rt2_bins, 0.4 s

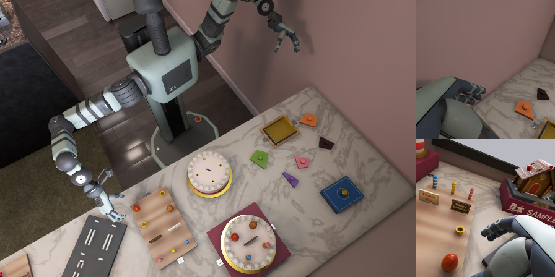R 387 -499 111, 22 40 -89, 87 -49 0, 69, tips 13 -2 105, 20 77 105, 5 81 105, -9 34 56. L 336 447 266, 59 -48 -65, -52 -84 15, 81, tips 13 10 103, 18 -89 104, 3 -89 105, -11 -90 102. Base. Camera 799 -333 1133, -37 25 -90, 64 77 -5

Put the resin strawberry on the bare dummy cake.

0 137 144 92 128 128 128 96 128 133 128 128 124 128 128 123 128 128 128 128 128 128 128 128 128 128 0 128 128 128 128 128 128 128 128 128 128 128 128 128 128 128
